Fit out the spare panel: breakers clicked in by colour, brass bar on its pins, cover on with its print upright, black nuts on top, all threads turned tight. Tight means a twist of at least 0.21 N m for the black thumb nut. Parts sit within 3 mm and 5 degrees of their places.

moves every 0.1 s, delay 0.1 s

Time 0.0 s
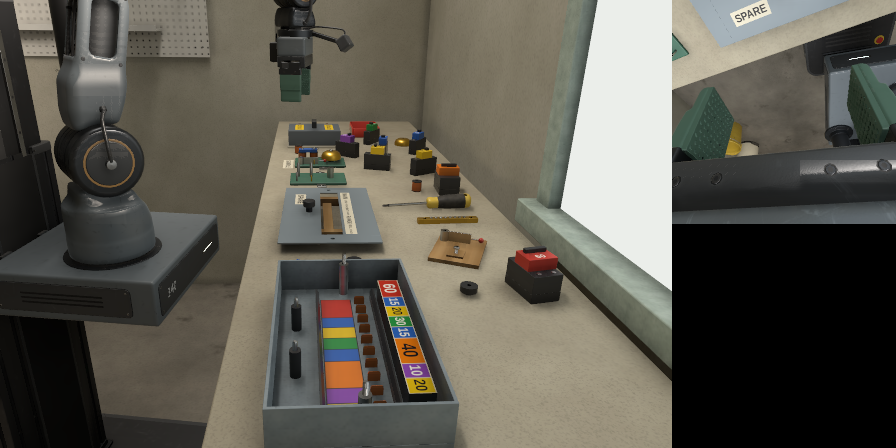C521 R483536517500600500488500401094e417473465

hold
R500498500
R500493500e500493500
R500486500e500486500
R500480500e500480500
R500476500e500479500
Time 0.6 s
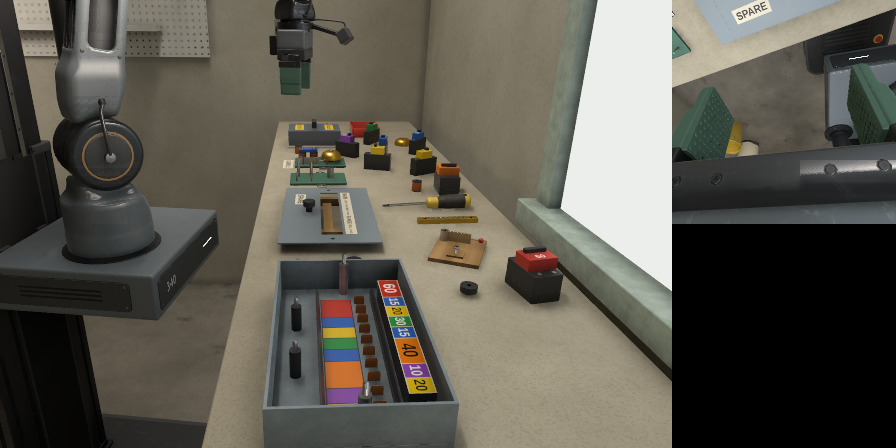C521 R483531517500600500488500401094e417468465

R500474500e500478500
R500476500e500478500
R500477500e500478500
R500478500e500478500
R500479500e500478500
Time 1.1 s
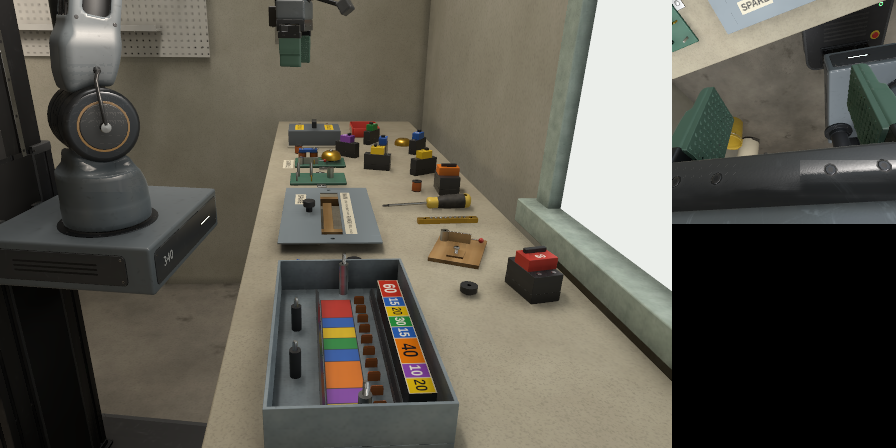C521 R483518517500600500488500401094e417457465

R500479500e500478500
R500478500e500478500
R500479500e500478500
R500479499e500478500
R500479499e500478500
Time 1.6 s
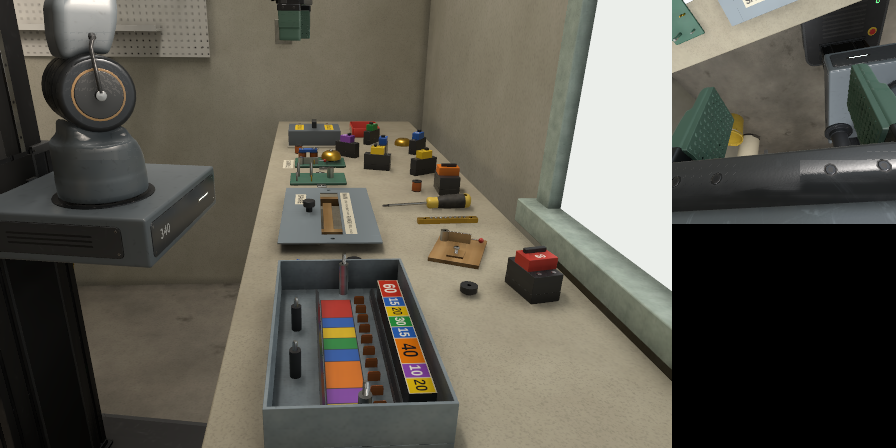C521 R483506517500600500488500401094e417445465

R500479500e500478500
R500482500e500478500
R500488500e501482501
hold
hold
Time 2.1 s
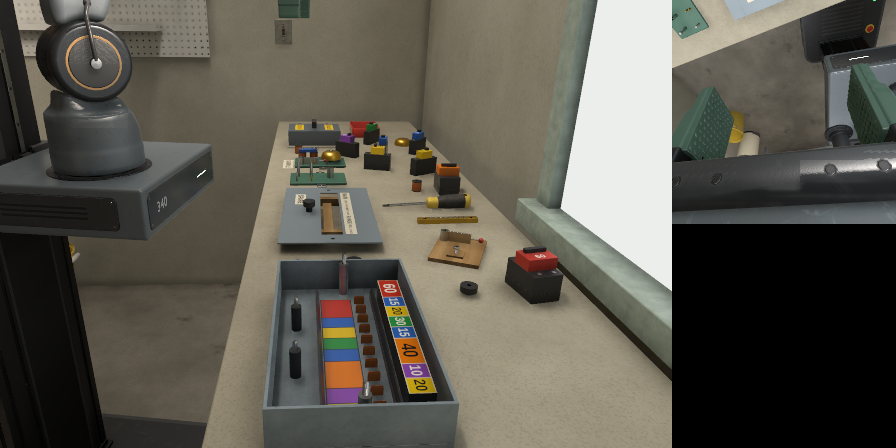C521 R483499517500600500488500401094e417436465

hold
hold
hold
hold
B499500505
B499500514
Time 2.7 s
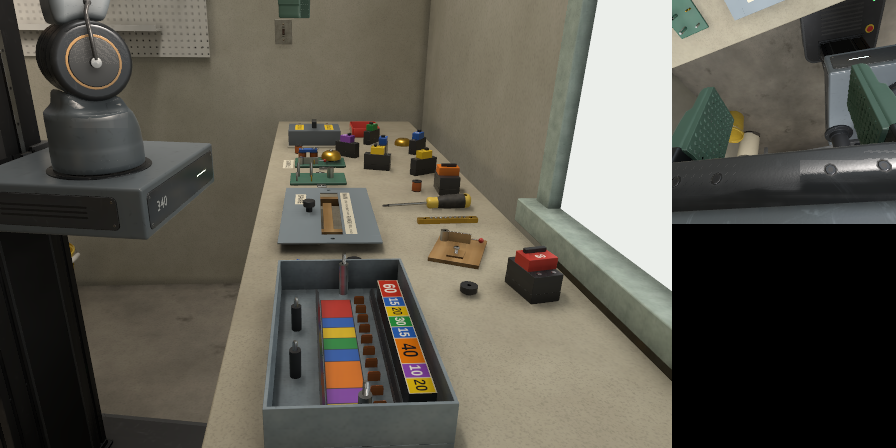C521 R483499517500600500488500401094e417436465

B498500527
R499500501 B496500538
B495500547
B494500555
R500499500 B494500562
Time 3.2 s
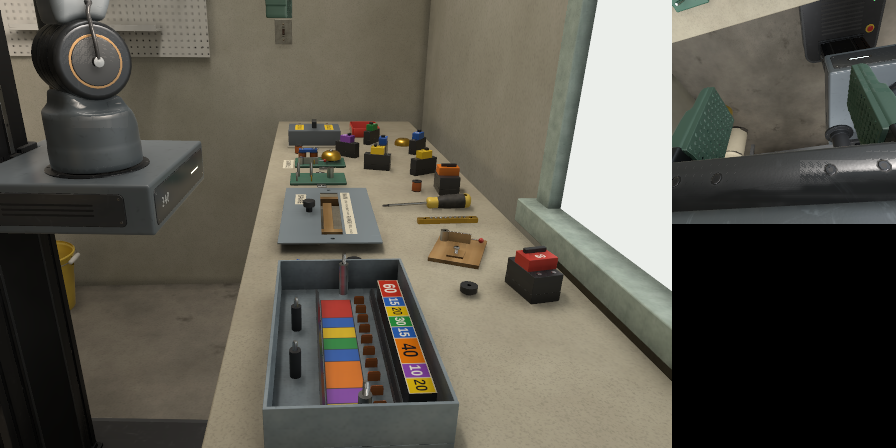C521 R472499530500600500502500400094e414436469

B493500569
B493499575
B492499579
B492499582
R500500500 B491499583
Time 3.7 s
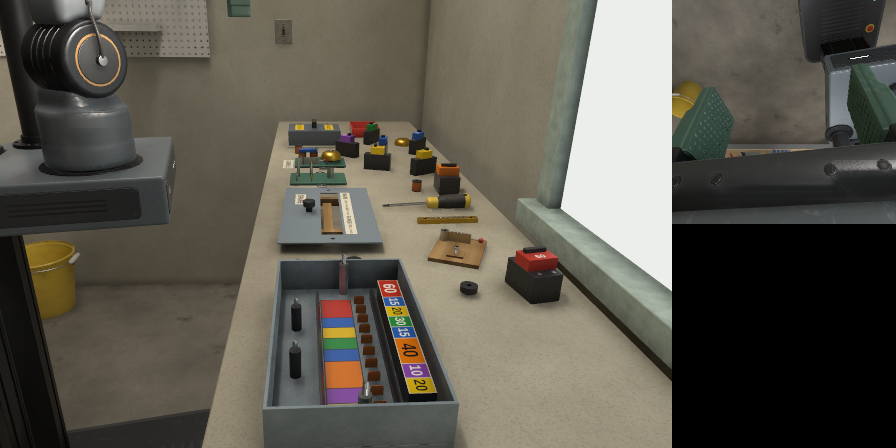C521 R446499549500600500529500404094e406436474

B491499584
B491499582
B492499579
B493499574
B493499568
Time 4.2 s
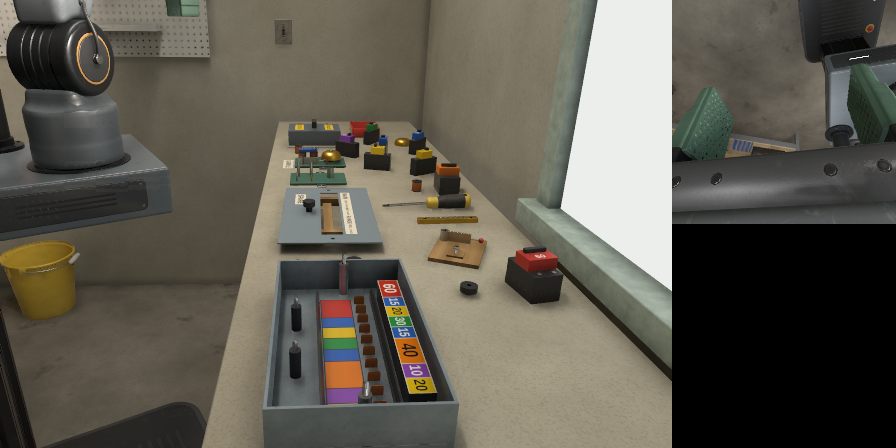C521 R413499560500600500555500417094e397436478

B494499561
B495500554
B496500545
R501500500 B496500535
B497500525
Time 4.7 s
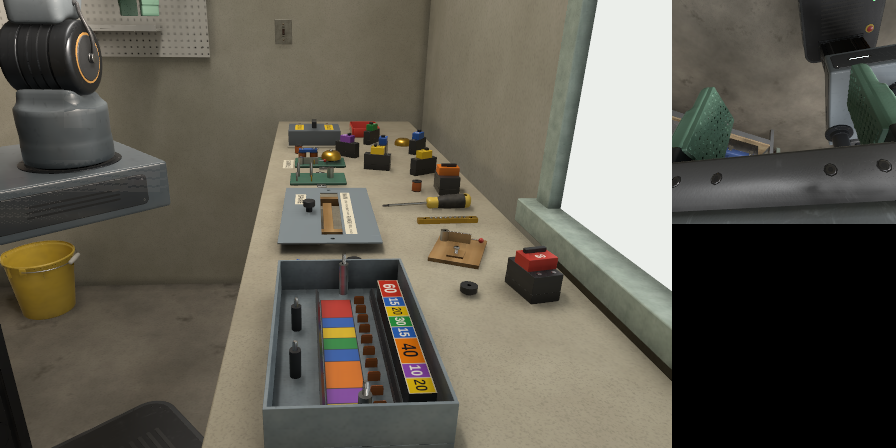C521 R391499563500600500570500429094e391436478

B498500515
R502500500 B501500506
B508500504
B519500509
B530500517
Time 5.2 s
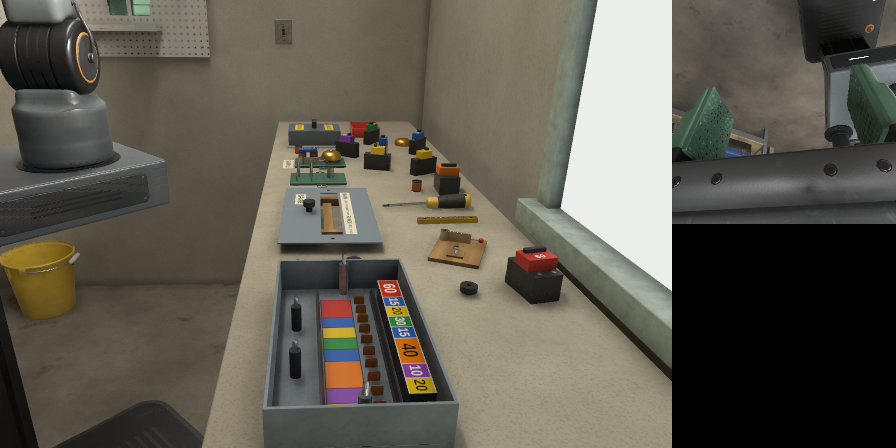C521 R390499564500600500572500431094e392436481

B540501523
R500500501 B548501528
B556502532
B562502534
B567502536
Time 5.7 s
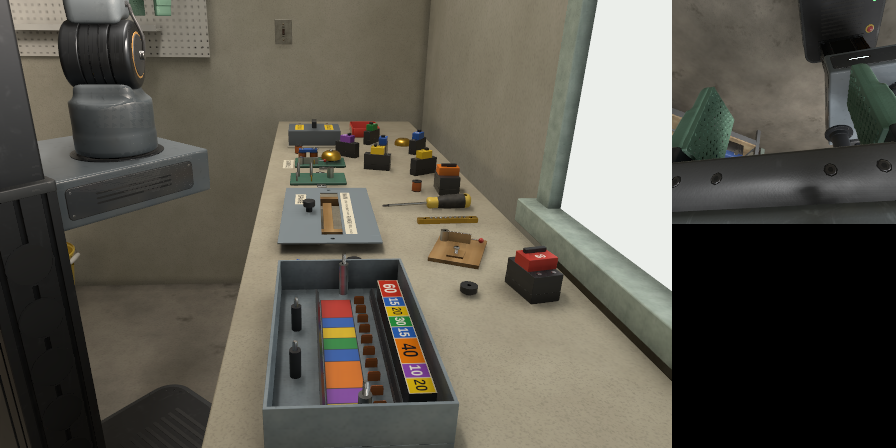C521 R395499582500600500578500438094e403436496

B569502535
B569502537
B568502537
B565502535
B560502532
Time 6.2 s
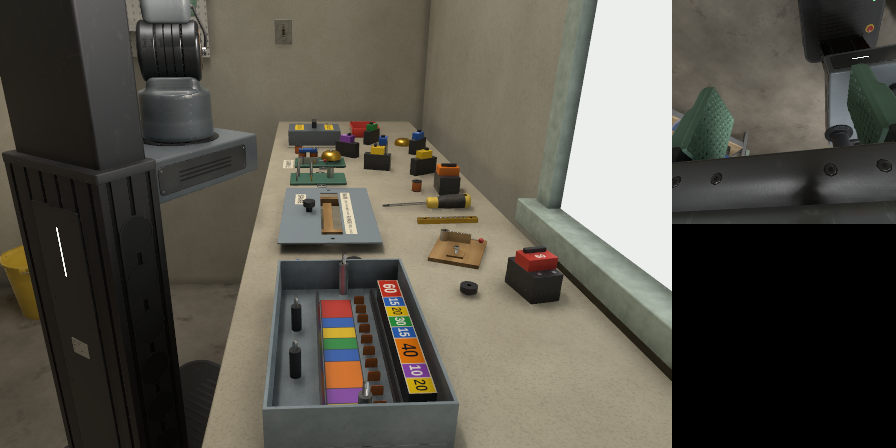C521 R401499614500600500587500450094e423436532

B553502528
B544501523
B535501518
B525501512
B515500508
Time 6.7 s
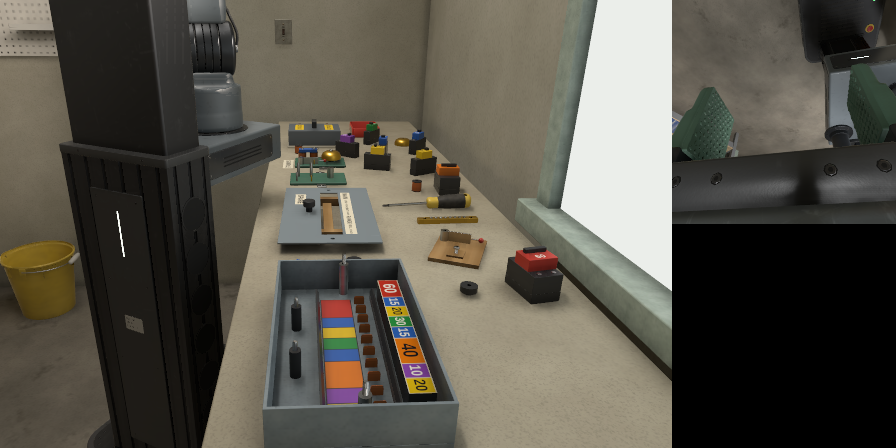C521 R403499631500600500590500457094e431436552

B505500499
B502500492
B505500482
B509500472
R502501502 B512500462
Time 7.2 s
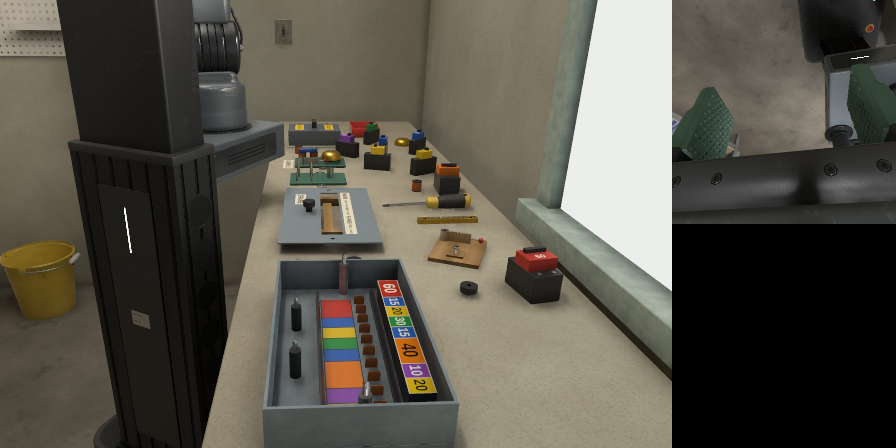C521 R408499635500600500589500454094e434436555

B515500454
R501500500 B517499446
B520499439
B522499433
B524499428
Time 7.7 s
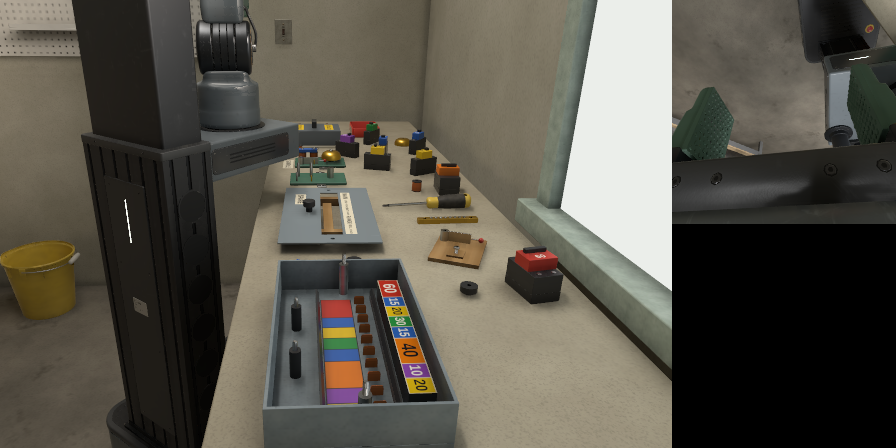C521 R435499645500600500578500437094e444436562

R501500500 B525498422
B526498418
B527498416
B528498416
B528498415
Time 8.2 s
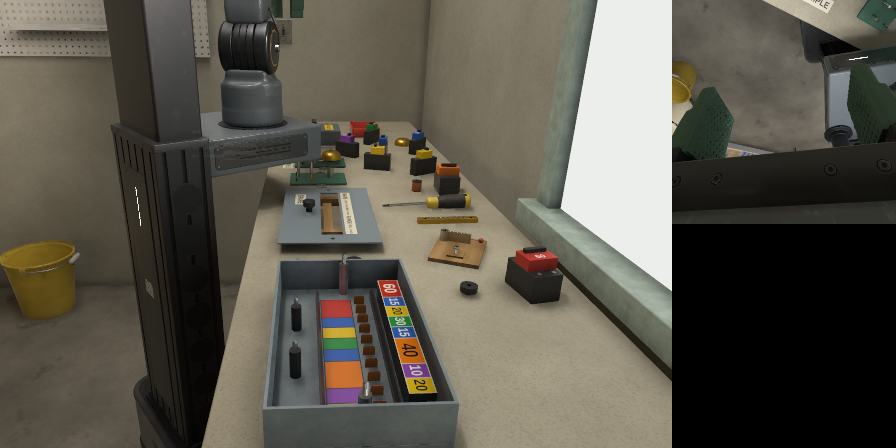C521 R477499650500600500556500417094e460436568

B527498416
B527498418
B526498422
B524498427
B522498433
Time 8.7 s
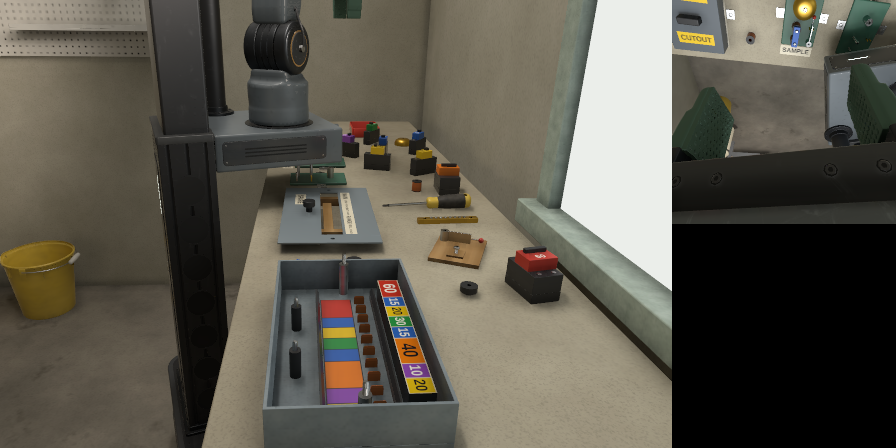C521 R518499643500600500530500404094e478436568

B520498440
B518499448
B515499456
R499499500 B512499464
B509499472
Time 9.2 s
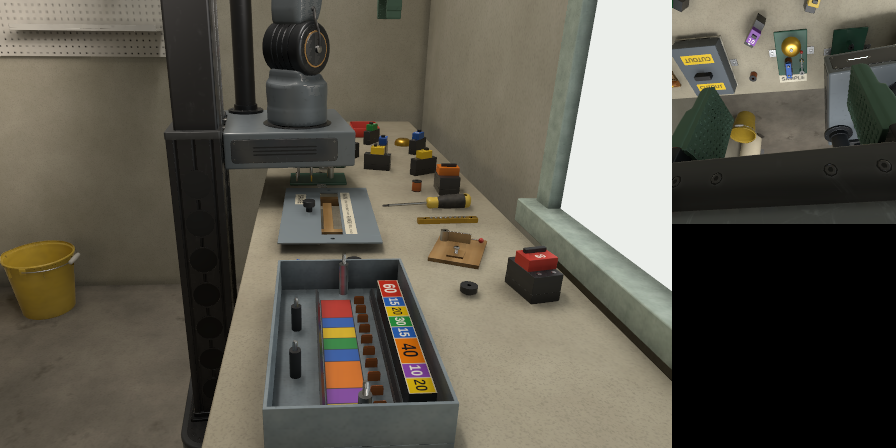C521 R542499632500600500511500401094e489436566

B506499482
R499500501 B503499492
hold
R499500500
hold
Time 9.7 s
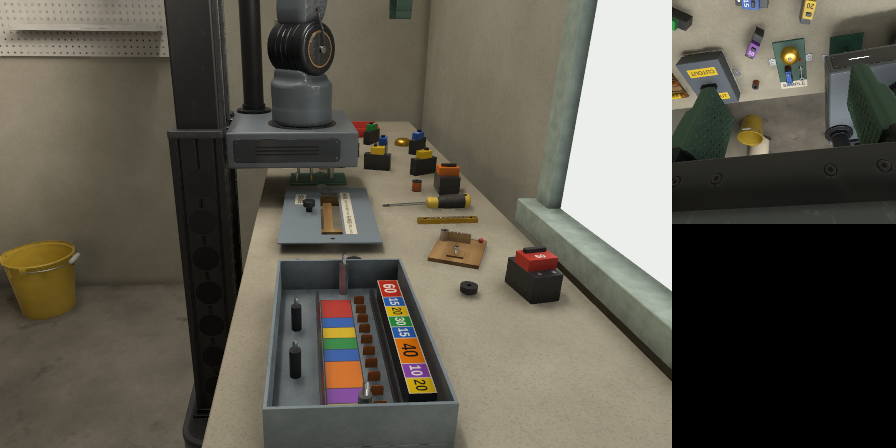C521 R546499630500600500508500400094e491436566

hold
hold
R502505502500501500464 B500500500
R504513506500503500500
R510528514500508500500
R515542521500512500500
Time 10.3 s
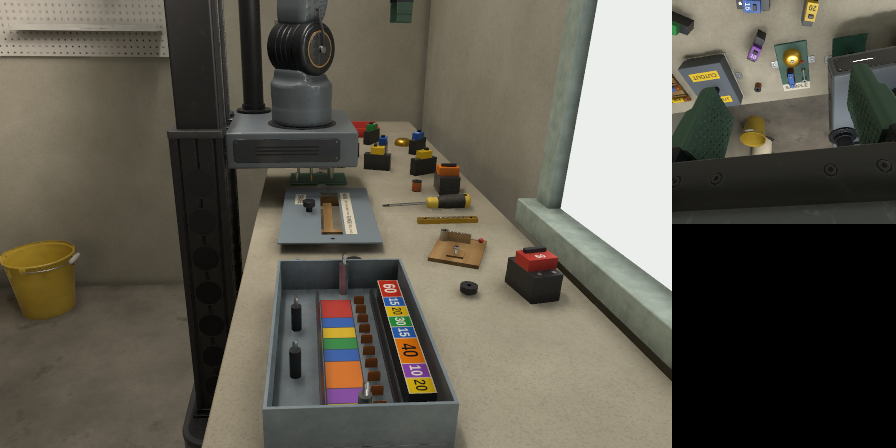C521 R548505633500600500503500400094e494437569

R518552525500514500500
R519555526500514500500
R519556527501515499500
R520556527501515499500
R520556527501515500500
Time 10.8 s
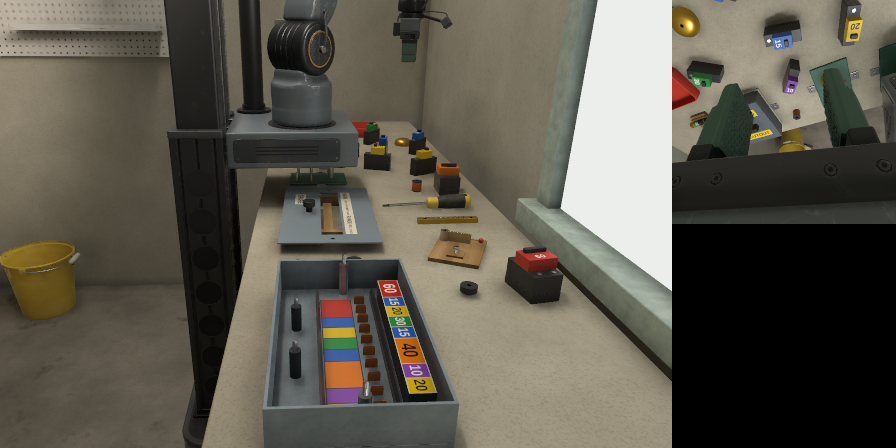C521 R558533646500600500477500403058e509446587

R520556527501515500500
R519556527500516499500
R519556527500516499500
R519556526501515500500
R518554524501513500500
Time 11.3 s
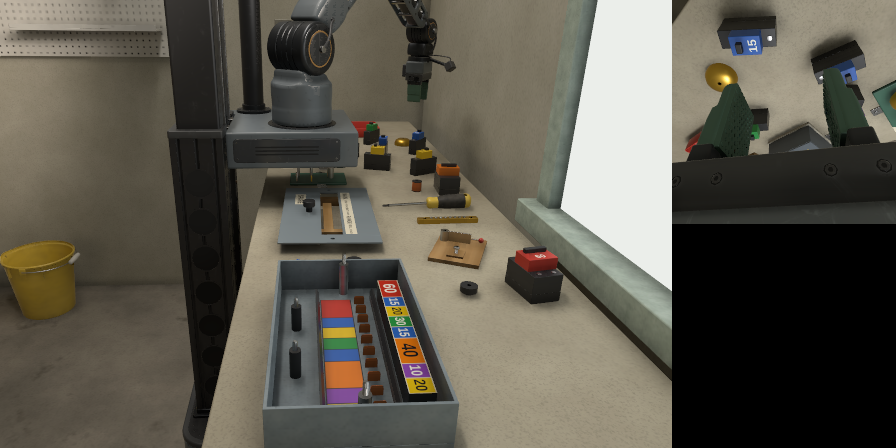C521 R568563660499600500451499413058e523466605

R512541517501509499500
R507526510501505499500
R503511504
R501503501500501500500
hold
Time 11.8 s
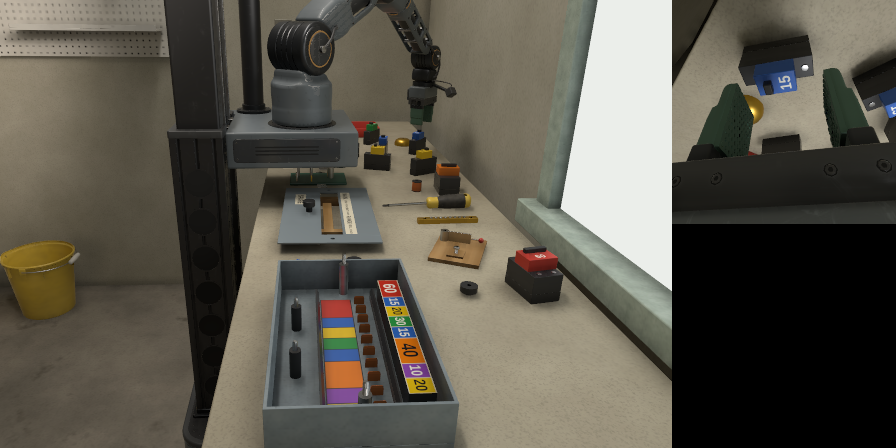C521 R571575665500600500443500418058e527477610

hold
R498505505
R497512510
R497522510
R498528506500500500460
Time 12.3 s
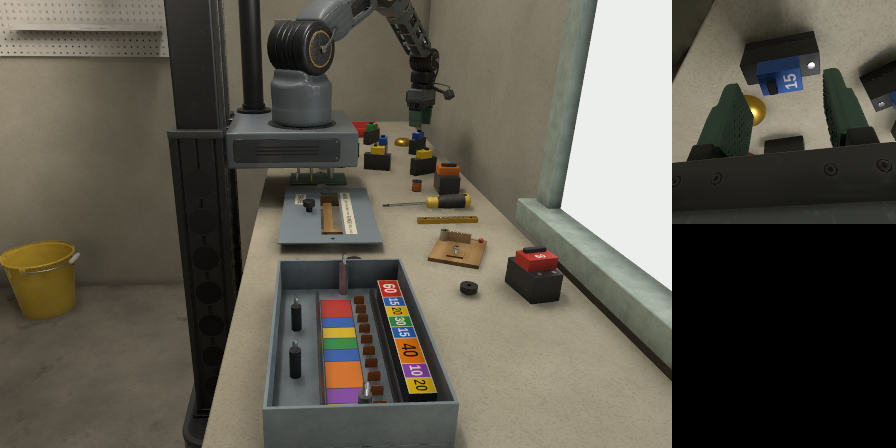C521 R570580668500600500443500418058e527482613

R499526502500500500460
R500518500501500499460
R500508500501500499460
R500502500500500500460
R500500500500500500490
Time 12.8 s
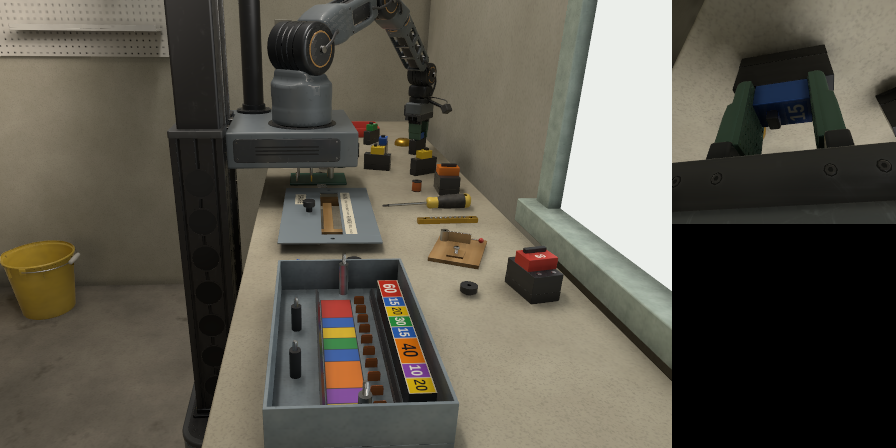C521 R570588668500600500443500418037e528487615

R500500500500500500490
R500500500500500500490
hold
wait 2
R500491500
R500479499
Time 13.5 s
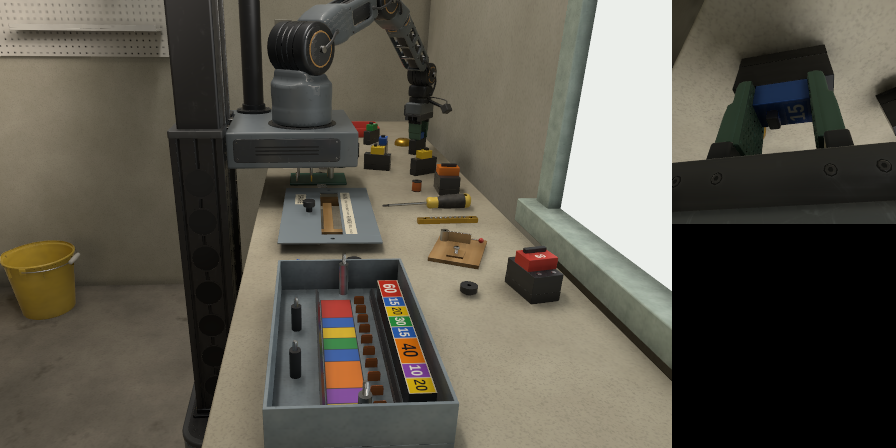C521 R570587668500600500443500418037e528486615

R500461499
R500450496
R501453487500502500500
R502466473500503500500
R503482456500504501500
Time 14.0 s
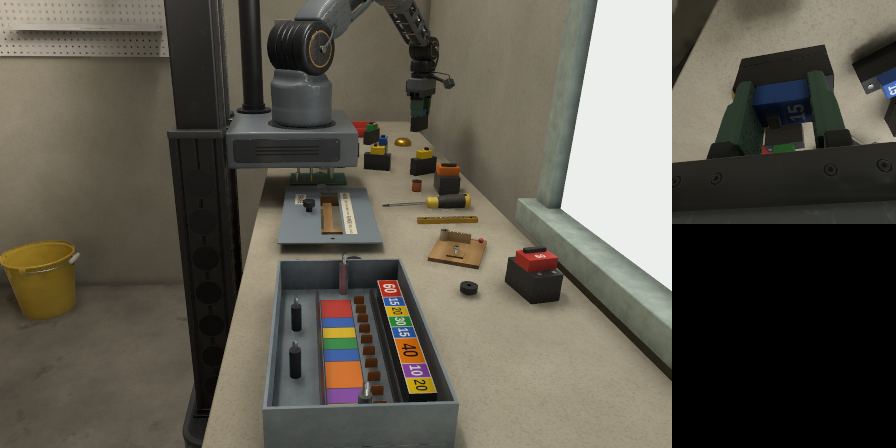C521 R570567663501600500441501419037e525470607

R503493443500505501500
R502499436499506500500
R501500435499507500500
R500500435499507500500
R499500434500506500500
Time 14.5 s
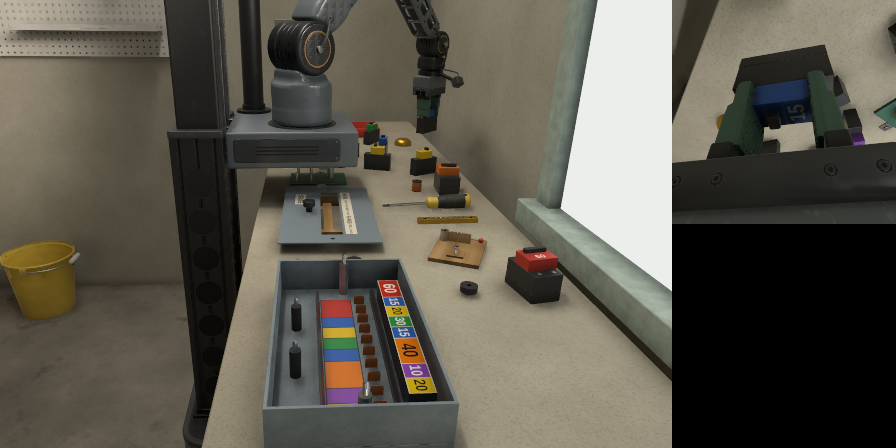C521 R571565631500600500432500426037e524456591

R497501434500506500500
R496501434499506500500
R495500435499506500500
R494500435500507500500
R493500434500507500500
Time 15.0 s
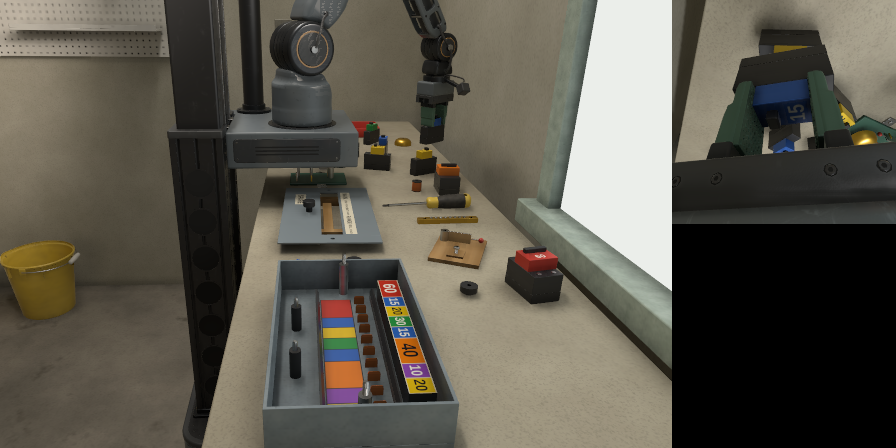C521 R568565596500600501424501435037e521447574

R493500434499506500500
R492500434499506500500
R490500434499506500500
R490500434499506500500
R489500435499506500500
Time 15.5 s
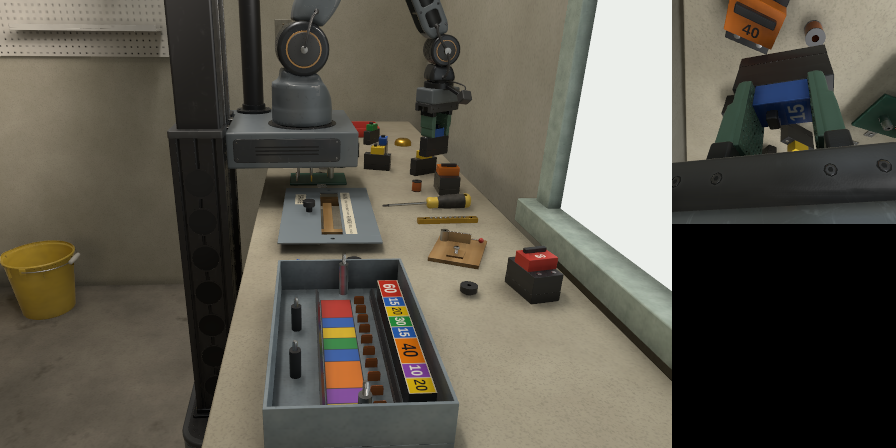C521 R562565562500600501417501444037e517443559

R489500435499507500500
R487500434499507500500
R487500434499506501500
R486500435499506501500
R485500435499506500500
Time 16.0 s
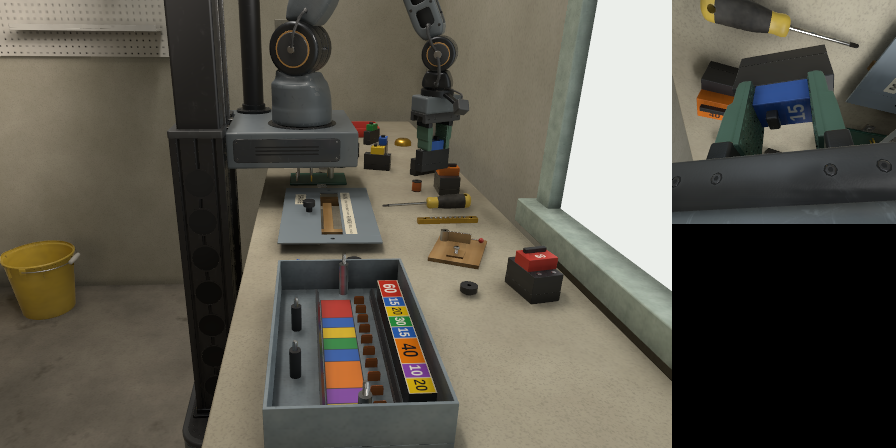C521 R555565529500600501411500454037e514442544

R484500434499506500500
R484500434499506500500
R483500434499506501500
R482499435500507501500
R481499435500507500500
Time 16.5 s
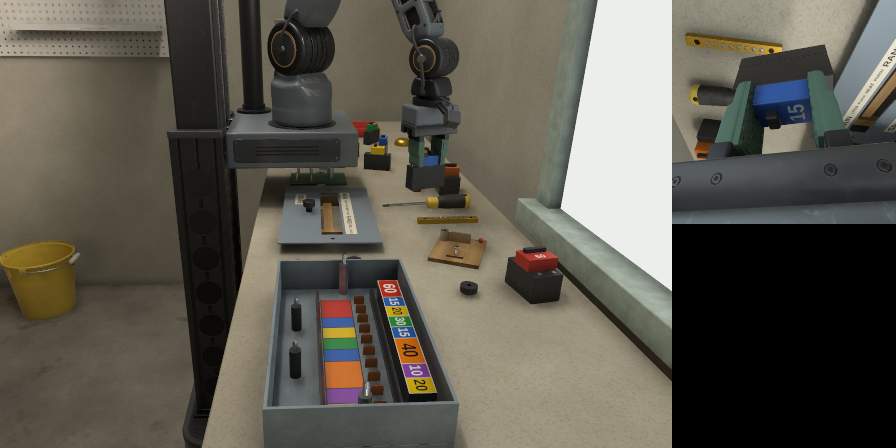C521 R545565495500600501407500464037e511445529

R480500434499506500500
R479500434499506500500
R478500435499506500500
R477500436499506501500
R476500436499506501500
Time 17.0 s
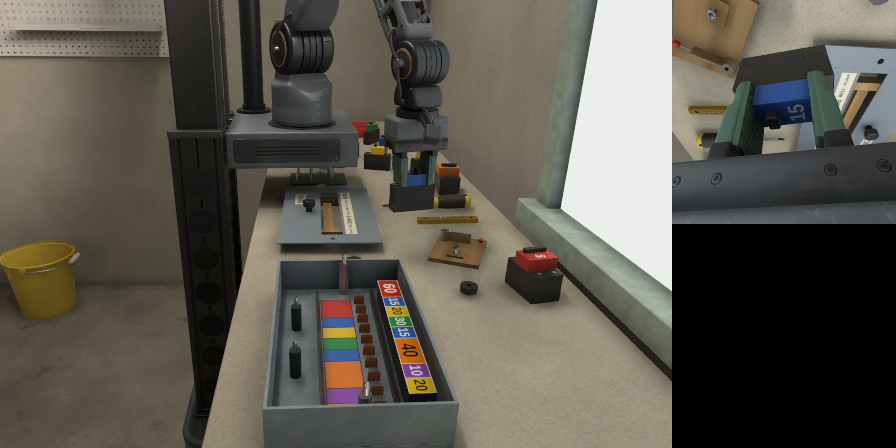C521 R533565462500600501403500475037e506452513

R475500436499506500500
R473499437500507500500
R472499438500507500500
R471500438499506500500
R470500440499506500500
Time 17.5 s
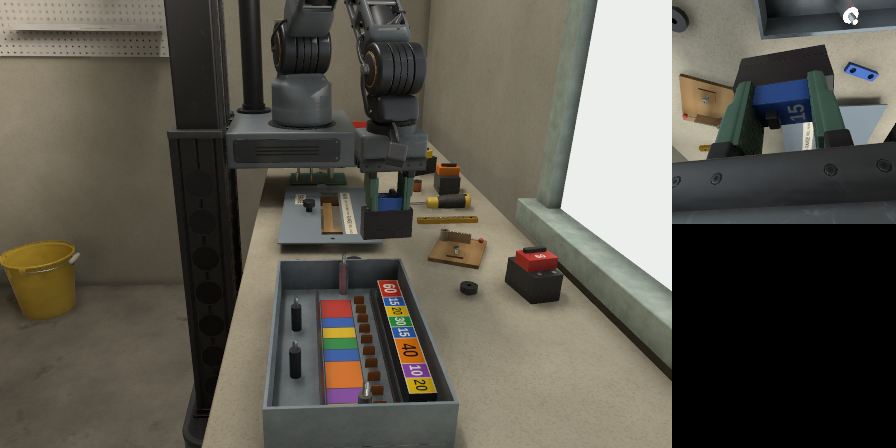C521 R520565433500600501401501486037e501462500

R469500443499506501500
R471500449499506501500
R480500464499504500500
R489500480
R496500491500501500500
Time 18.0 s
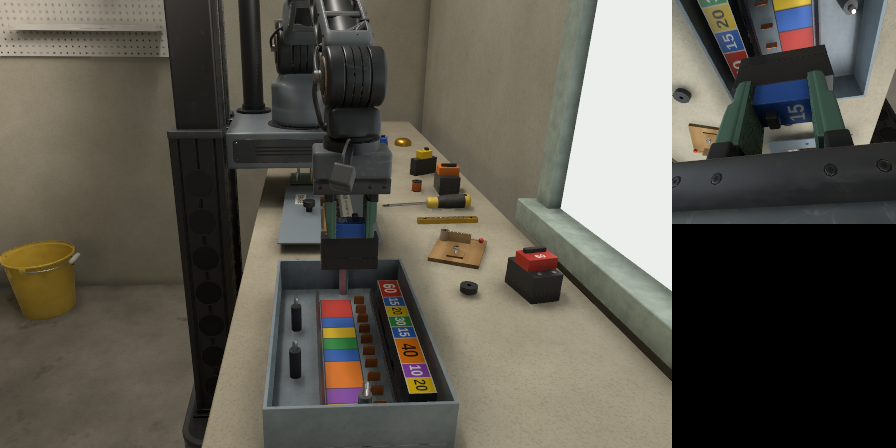C521 R506565409500600500400500495037e494481486

hold
hold
hold
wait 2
R502499501
R504501502
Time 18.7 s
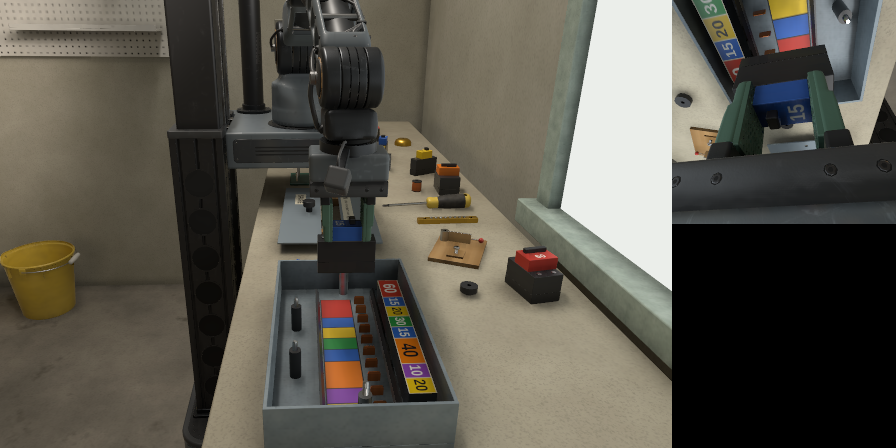C521 R506565408500600500400500495037e494482485

R504506502
R502514501
R500527500
R500536500
R500533500
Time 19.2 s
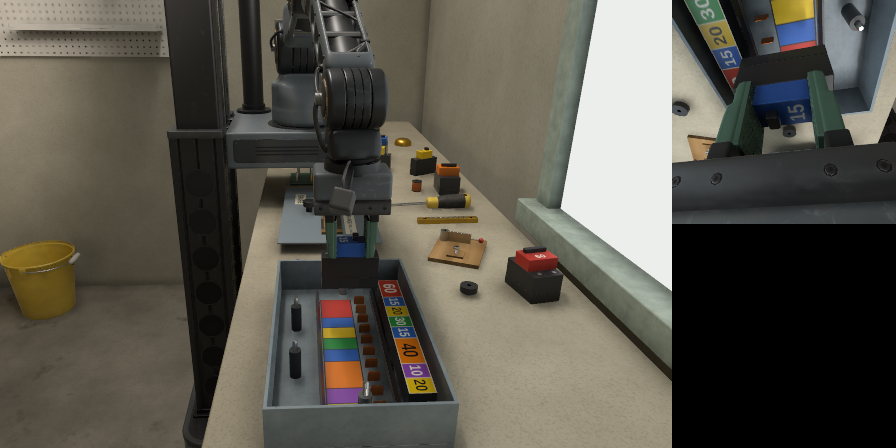C521 R507576409500600501400500495037e495487483

R500523500
R500514500
R500511500
R500511500
R500513501
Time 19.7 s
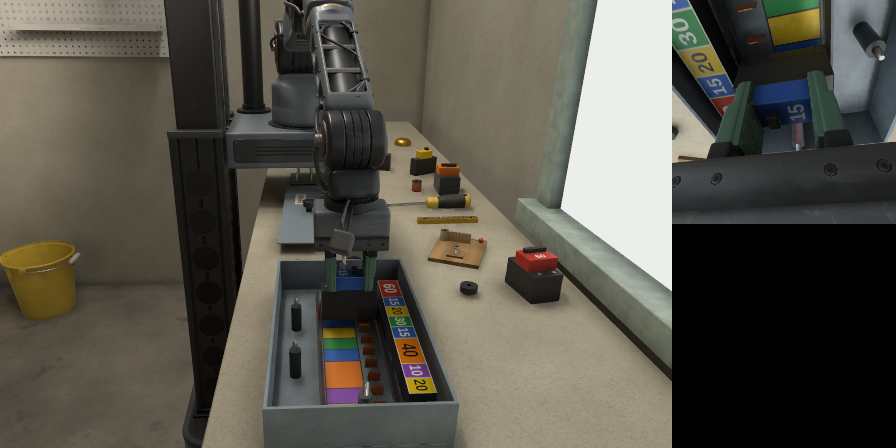C521 R507585409500600500400500495037e495493482

R500513500
R500512500
R501514499
hold
R501511499
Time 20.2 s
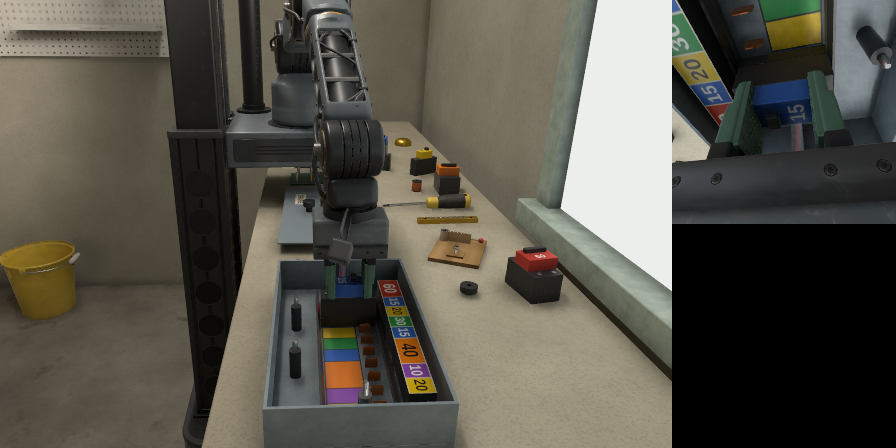C521 R507586409500600500400500495037e495495481

R501507499
R501502499
R501498499
R501497499
hold
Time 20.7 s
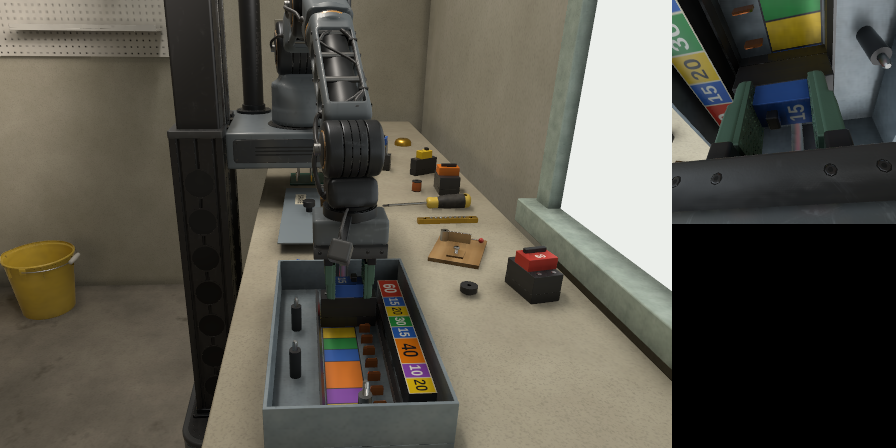C521 R507586409500600500400500495037e495493481

hold
R501497499500501500514
hold
hold
hold
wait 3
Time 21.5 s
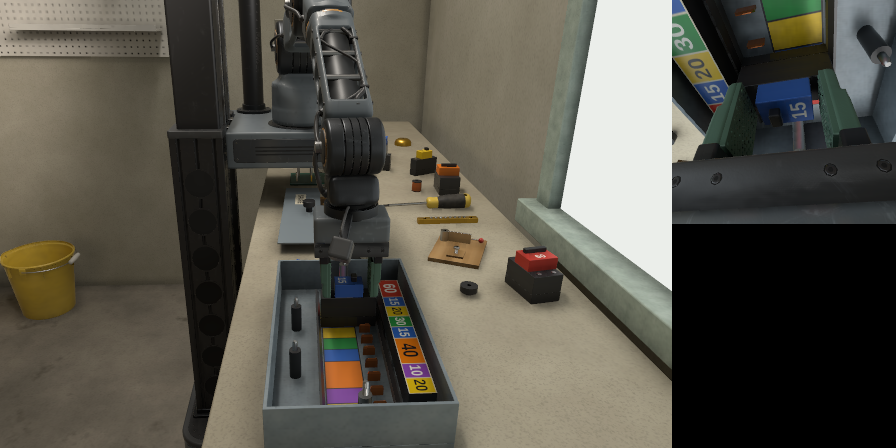C521 R507585408500600500400500496051e495493481

hold
R500488501500500500507
R502475504
R510469515500498500500
R519473529500497500500
R529483542500496500500
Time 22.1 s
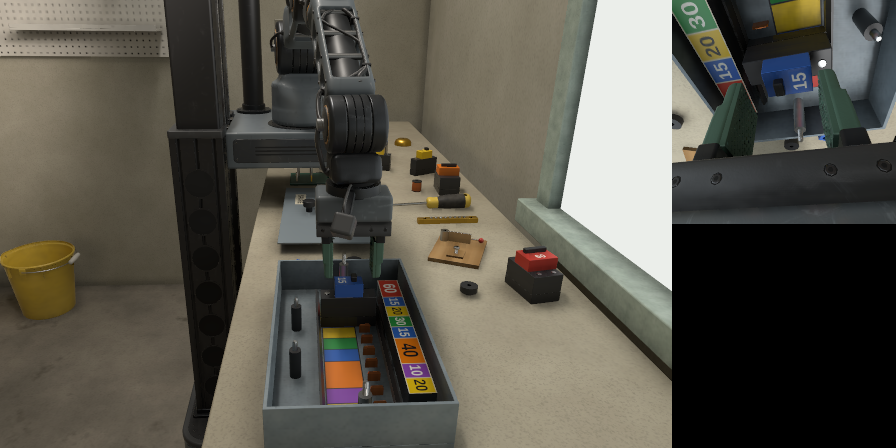C521 R510576413500600500400500495058e497481486

R534493552500496500500
R536500558500495500500
R535500560501495500500
R533500562501495500500
R532500562501496500500
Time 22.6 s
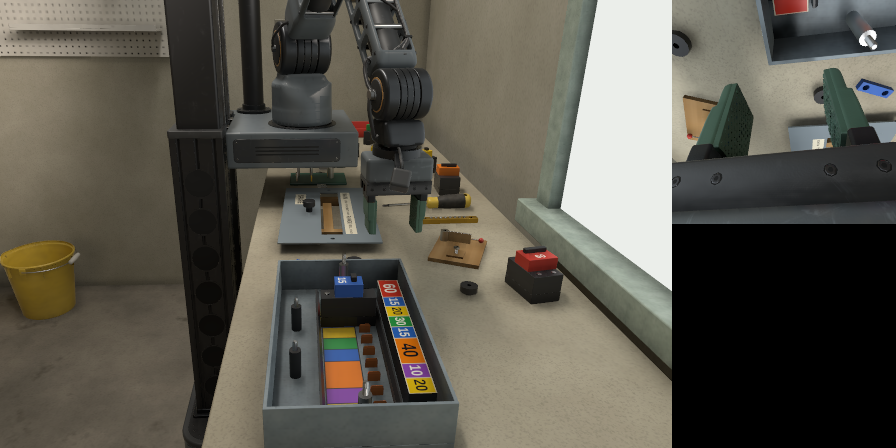C521 R528573441500600500401500486058e506463501

R530501563500496500500
R529501564500495500500
R527501565501495500500
R526500565501495500500
R525500566501495500500
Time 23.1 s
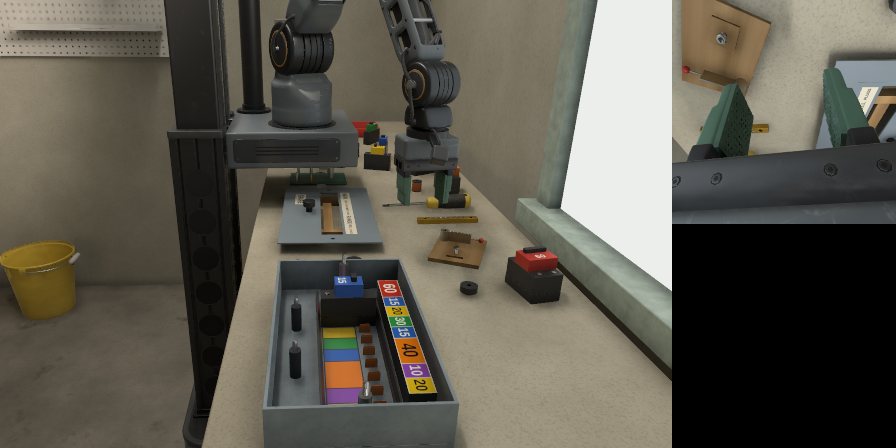C521 R543573474500600500402500478058e514453517

R523500567500495500500
R521501567500495499500
R520501566501495499500
R518500566501495500500
R517500567501495500500
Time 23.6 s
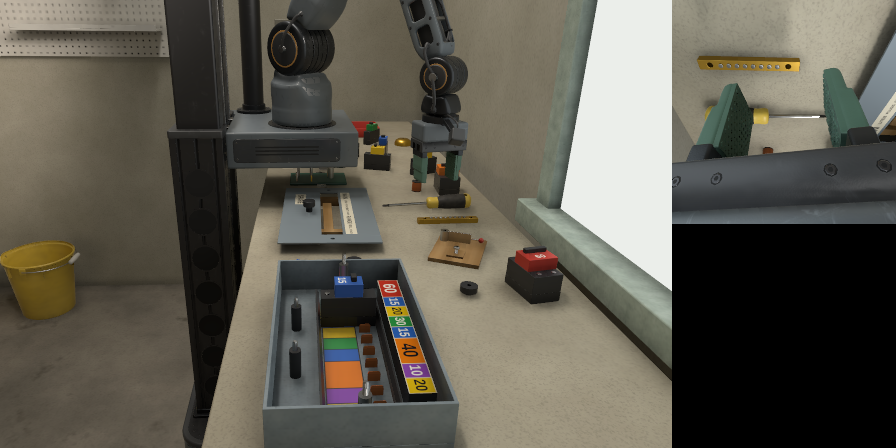C521 R555573509500600499405500470058e521448534

R515500567501496500500
R514500567501496500500
R512500566501495500500
R511501566501495500500
R510501565501495500500
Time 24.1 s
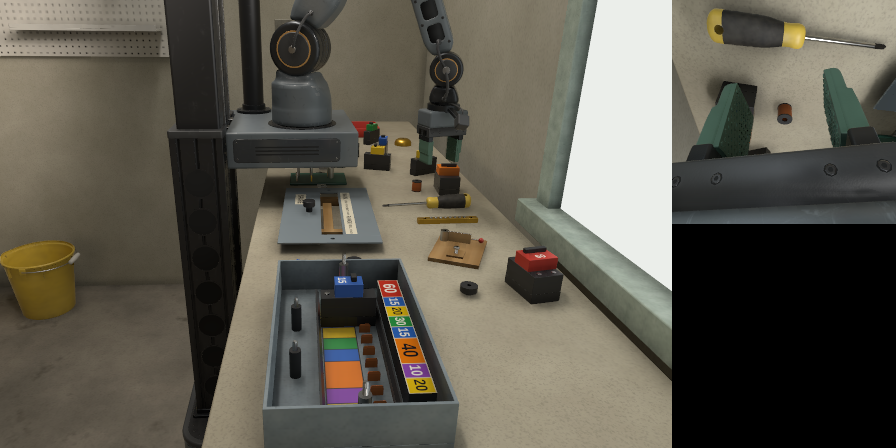C521 R562573543500600499408499462058e524447552

R509500565501495500500
R507500564501495500500
R505500564501495500500
R505500563501495499500
R504500561500495499500
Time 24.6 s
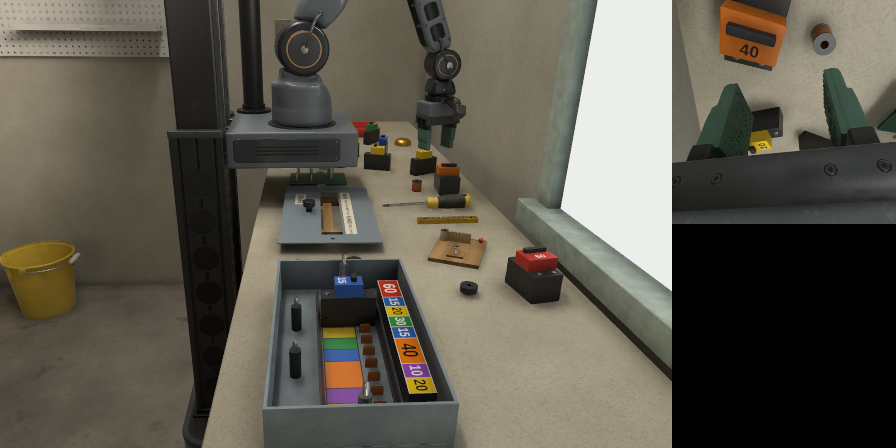C521 R565573577500600500411500454058e526448569

R502503558500496500500
R502506553501496501500
R502507538501497500500
R502506522
R501504509501499500500
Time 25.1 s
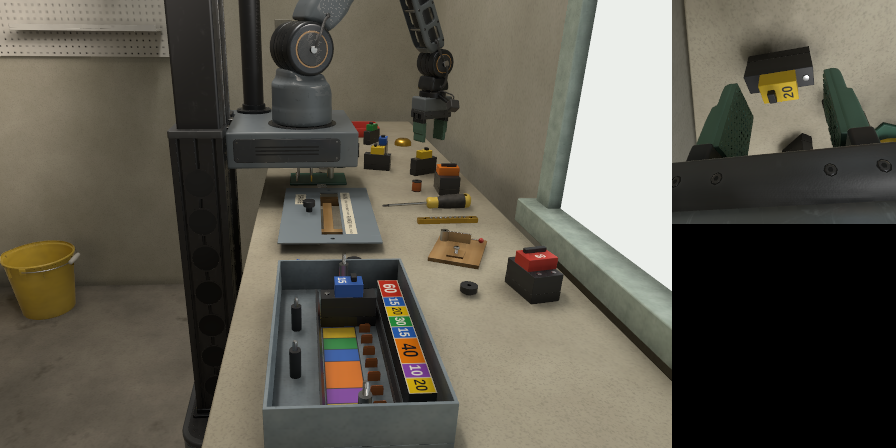C521 R566575601500600499415500448058e527453581

hold
hold
hold
R500505501500501500500
R500511501
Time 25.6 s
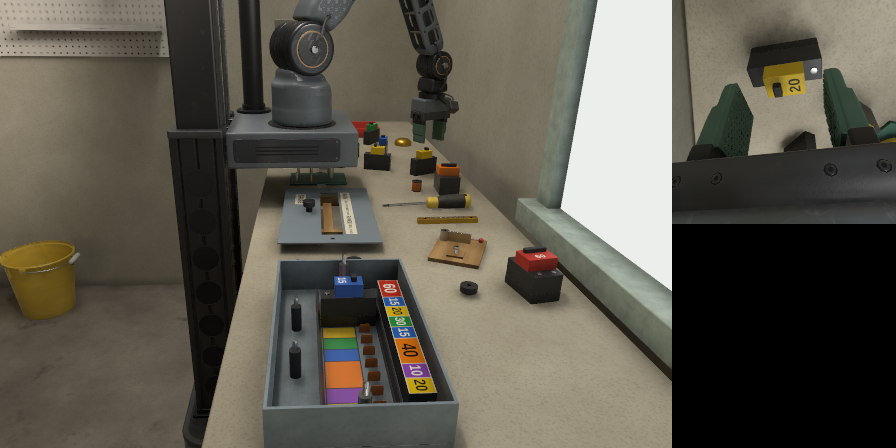C521 R566576603500600500415500447058e528454581

R500521502500501500500
R500527502500501500460
R500525502500501500460
R500516502500501500460
R500507501500501500460
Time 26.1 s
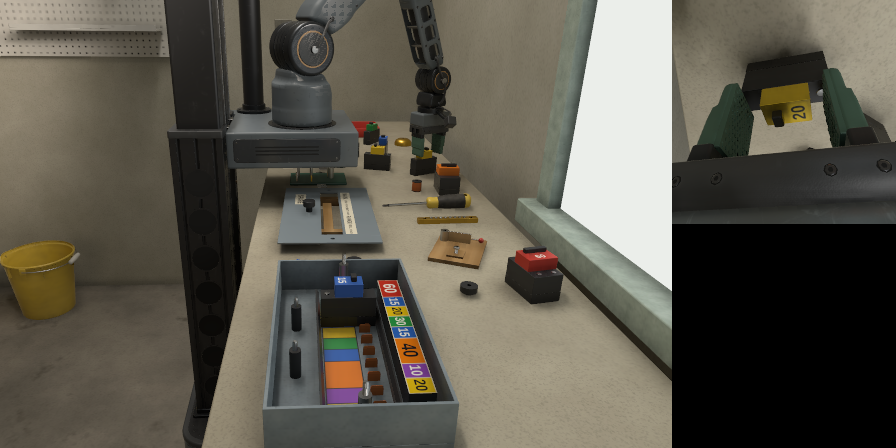C521 R566587604500600500414500449048e534461585

R500502500500500500460
R500500500500500500490
R500500500500500500490
R500500500500500500490
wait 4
R500491500
R500479500
